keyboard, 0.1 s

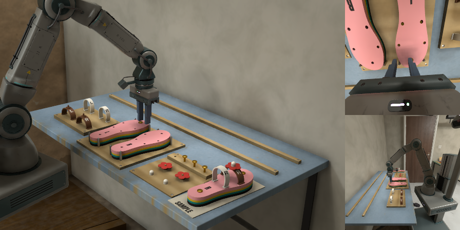R -85 654 1615, 0 100 0, -66 0 76, 31. Base. Camera 719, 1 37 93, 100 -3 0

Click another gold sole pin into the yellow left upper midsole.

> d12 r3 s19
